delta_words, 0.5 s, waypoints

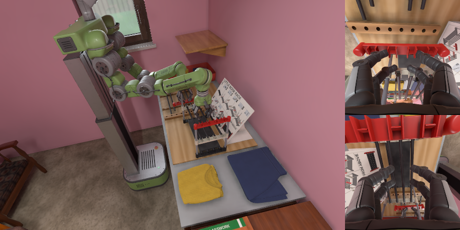R 94 660 730, 0 100 0, -99 0 -17, 33, tips 19 -24 146, 18 25 146, -18 25 147, -18 -25 147. L 4 771 1042, 9 96 -27, 98 -3 19, 56, tips 18 35 147, 18 -37 147, -18 -19 144, -18 19 144. Base. Camera 952, -9 66 75, 99 13 0

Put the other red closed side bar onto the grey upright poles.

R right 0t500500500i500500500m500500500r500500500 L right 37 up 89 away 8 tipaway 0 close 14t500495499i500507499m500489502r500511502
